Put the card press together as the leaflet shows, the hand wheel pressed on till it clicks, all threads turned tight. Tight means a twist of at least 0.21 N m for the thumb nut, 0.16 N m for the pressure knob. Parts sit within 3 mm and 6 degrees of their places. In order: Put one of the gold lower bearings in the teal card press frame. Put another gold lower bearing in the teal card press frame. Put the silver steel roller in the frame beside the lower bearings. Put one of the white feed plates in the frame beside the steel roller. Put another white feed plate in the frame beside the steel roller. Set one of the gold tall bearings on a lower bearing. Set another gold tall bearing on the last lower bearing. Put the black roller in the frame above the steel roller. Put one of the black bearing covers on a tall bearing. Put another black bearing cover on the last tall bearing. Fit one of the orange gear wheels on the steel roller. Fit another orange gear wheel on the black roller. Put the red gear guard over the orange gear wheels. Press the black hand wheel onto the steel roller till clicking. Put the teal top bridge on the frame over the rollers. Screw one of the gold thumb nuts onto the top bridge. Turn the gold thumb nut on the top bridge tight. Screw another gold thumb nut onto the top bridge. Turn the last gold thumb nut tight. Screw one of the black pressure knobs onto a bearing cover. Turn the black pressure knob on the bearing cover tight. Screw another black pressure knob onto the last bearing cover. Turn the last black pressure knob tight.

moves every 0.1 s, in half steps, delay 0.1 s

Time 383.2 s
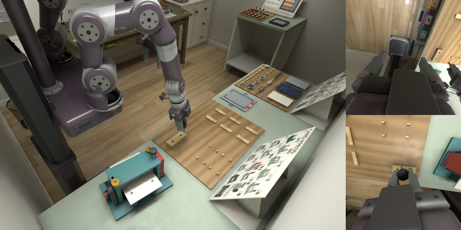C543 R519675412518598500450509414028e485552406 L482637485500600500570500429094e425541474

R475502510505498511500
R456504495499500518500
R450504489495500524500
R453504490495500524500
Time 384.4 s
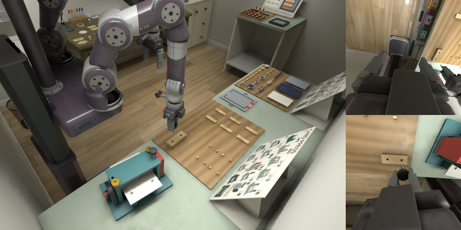C543 R508676408500600494449495414028e497549409 L482637485500600500570500429094e425541474

R509494479487500492500
R516494481490500490500
R521494485492500489500
R525494490493500487500
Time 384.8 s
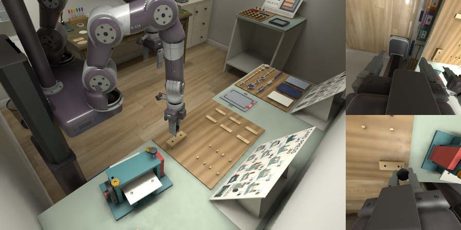C543 R511676404506599487449492414028e491551408 L482637485500600500570500429094e425541474

R525492497498498487500
R522492506502498486500
R518494514506500488500
R514496519510498490500
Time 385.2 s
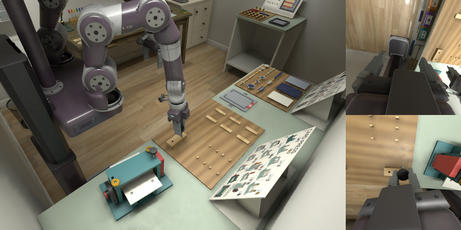C543 R517675404515598487449496414028e486552407 L482637485500600500570500429094e425541474

R511498522513498493500
R508496524514498495500
R504496526512498496500
R502496526513498498500
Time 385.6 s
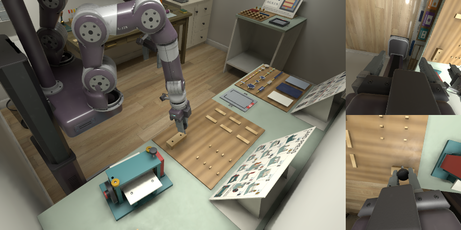C543 R520675410520598496450507414028e484552406 L482637485500600500570500429094e425541474

R499496526514500499500
R492498523511500502500
R471504508505498511500
R452506495498500521500
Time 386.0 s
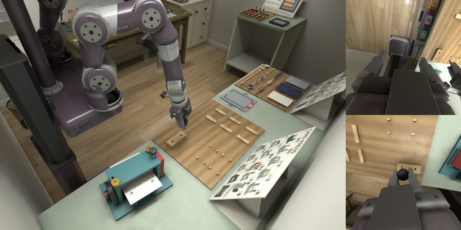C543 R519675414519598504450513414028e487551407 L482637485500600500570500429094e425541474

R445506488494500526500
R446506487494500526500
R464504491496500515500
hold
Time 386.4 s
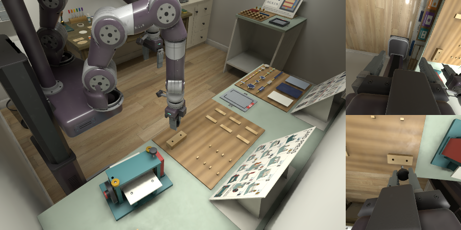C543 R508676412501600501449501414028e498549409 L482637485500600500570500429094e425541474

hold
hold
hold
hold
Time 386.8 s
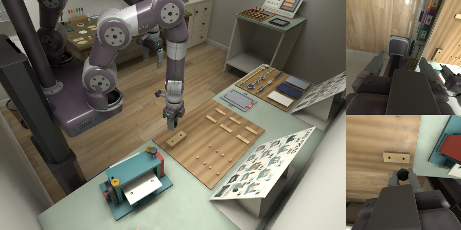C543 R508676412500600500449501414028e498549409 L482637485500600500570500429094e425541474

R473474473505486506500
R451454446507472510500
R455460451506476508500
R465476469505484506500
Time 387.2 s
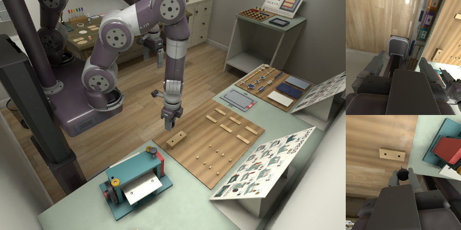C543 R501669404495600505462502408028e498542401 L482637485500600500570500429094e425541474

R472482478504486505500
R475480479502488506500
R474480477502488506500e482484476 Le500500500
R469476471505486506500e463482470
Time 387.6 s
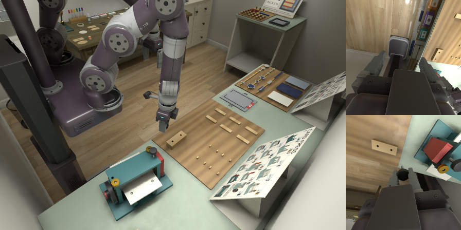C543 R497665400491599507470504405028e497538395 L482636486500600500570500429094e426540474

R452460454506478508500
R443450442507470510500
R437450437509466509500
R437450434507466507500
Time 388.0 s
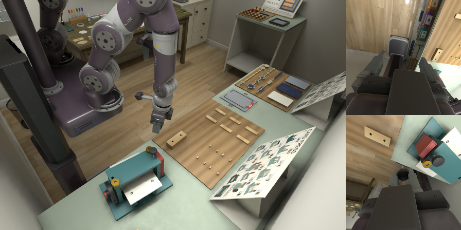C543 R487655388485598512490511401028e482530385 L482637485500600500570500429094e425541474

R436462428506464501500
R434480422502462496500
R434498419497462492500
R433514418493462487500
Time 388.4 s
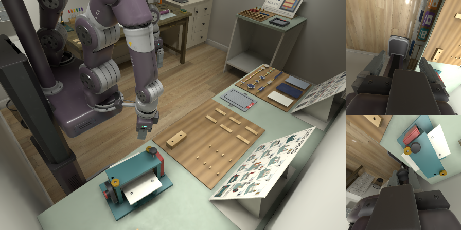C543 R473651371486598512518514403028e467527377 L482637485500600500570500429094e425541474

R436522418492464486500
R437522420492464486500
R438520421489464485500
R442518423489464485500
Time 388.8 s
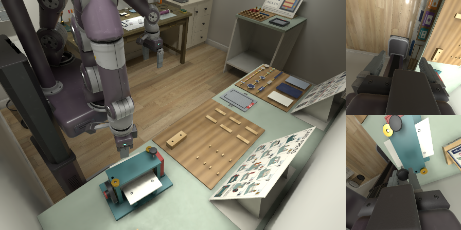C543 R461656355495600506542508409028e457530362 L482637485500600500570500429094e425541474

R457520445493474490500
R477522468495486496500
R491516484496494498500
Re492510523
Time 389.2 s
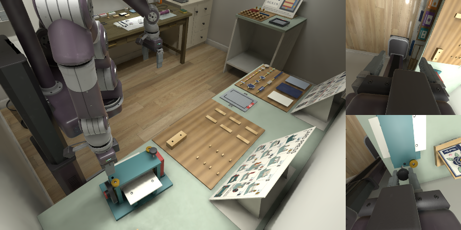C543 R453662344500600501556501417028e451535352 L482636485500600500570500429094e425541474

Re495504531
Re494504529
Re496504528
R497498500
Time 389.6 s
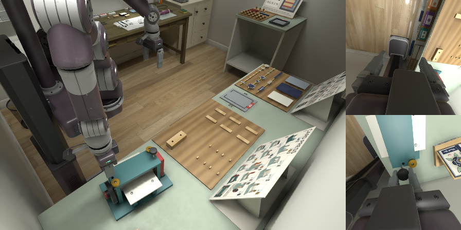C543 R453662344500600500556500417028e451535352 L482637485500600500570500429094e425541474

R497500500
R500504500500498500500
R500506500
R498508501
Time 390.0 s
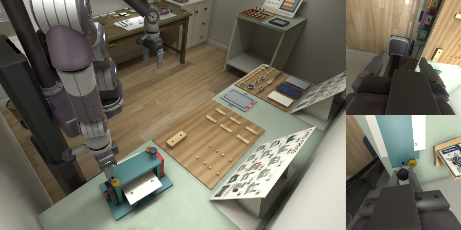C543 R453662344500600501557501418028e452535351 L482637485500600500570500429094e425541474

R498508501
R498508501
R498508501
R498510501
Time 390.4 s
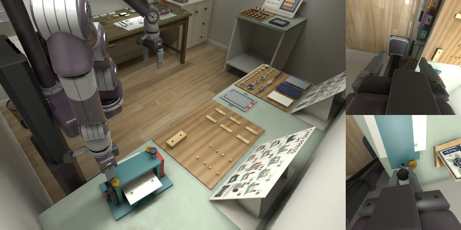C543 R453665344500600501557500418028e452538349 L482637485500600500570500429094e425541474

R498510501
R498498501
hold
hold
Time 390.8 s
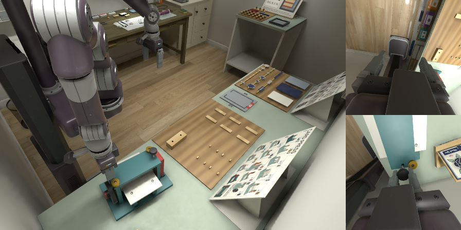C543 R453665344500600500557500418028e452538349 L482637485500600500570500429094e425541474

hold
hold
hold
R500498503
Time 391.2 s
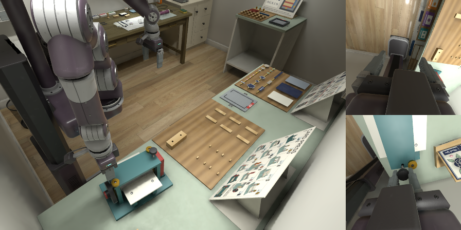C543 R453665344500600500557500418028e452538349 L482637485500600500570500429094e425541474

R502496503499500498500
R502498503
R501500504
R500504503e501506504 Le500498500
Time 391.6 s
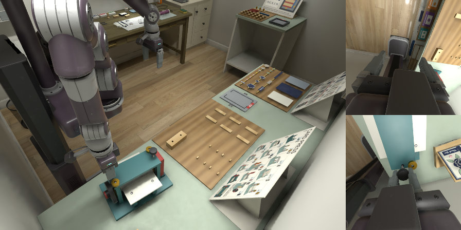C543 R454665344500600500557500418028e452538349 L482637485500600500570500429094e425541474

R498506501
R498498501e499500498
Re502500496
hold
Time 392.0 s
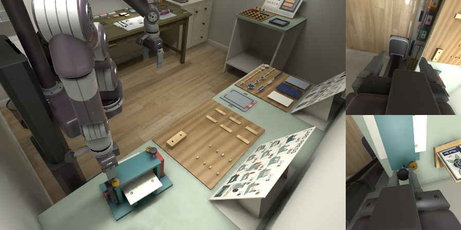C543 R454665345501600500557499418028e452538349 L482636485500600500570500429094e426540474

hold
hold
hold
hold
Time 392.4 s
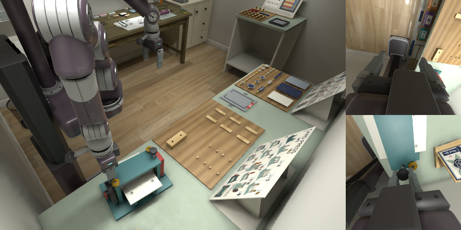C543 R454665345501600500557499418028e452538349 L482637485500600500570500429094e426540474

R498500501
R498502501
hold
hold
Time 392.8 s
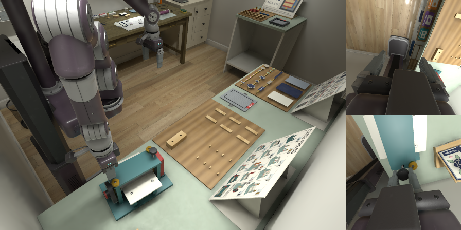C543 R454665345501600500557499418028e452538349 L482637485500600500570500429094e426540474

hold
hold
R497502500
R497502502
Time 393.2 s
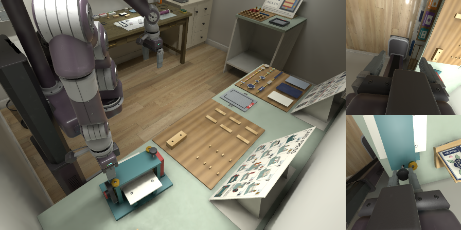C543 R454665345501600500557499418028e452538349 L482637485500600500570500429094e426540474

R498502504498500501500
R501500502
hold
R500502500
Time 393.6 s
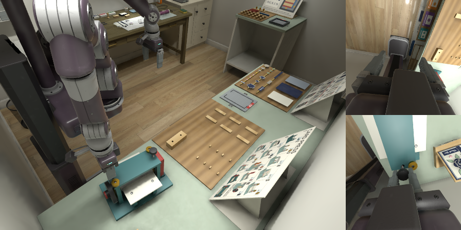C543 R454665345500600499557499418028e452538350 L482637485500600500570500429094e426540474

R499502498
hold
R498502497
R496502495
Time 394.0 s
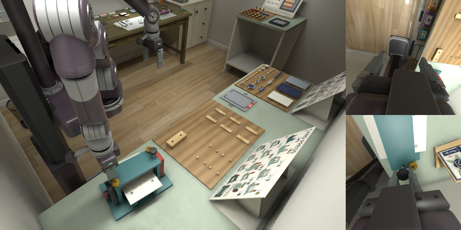C543 R454665344500600500557500418028e452538350 L482637485500600500570500429094e426540474

R495502496
R496502501
R496502501
R495502504
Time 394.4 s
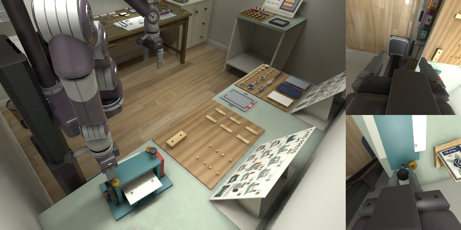C543 R453665344501600499557499418028e452538349 L482637485500600500570500429094e426540474

R496502505
R497502507
R499502508
R500502510
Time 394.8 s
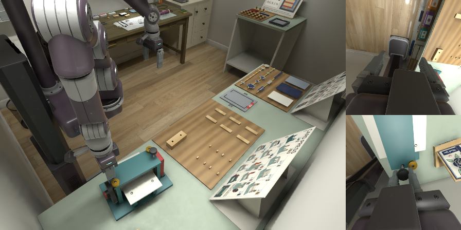C543 R453665344501600499557499418028e452538350 L482637485500600500570500429094e426540474

R503502508
hold
R504502502
R503504500
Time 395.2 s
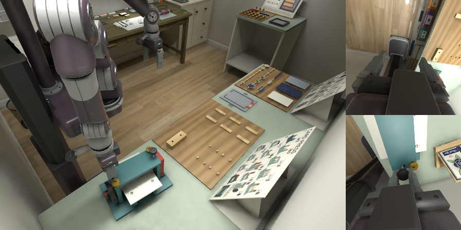C543 R454665345500600499557499418028e453538350 L482636485500600500570500429094e426540474

R502504499
R502502496
hold
R501502494
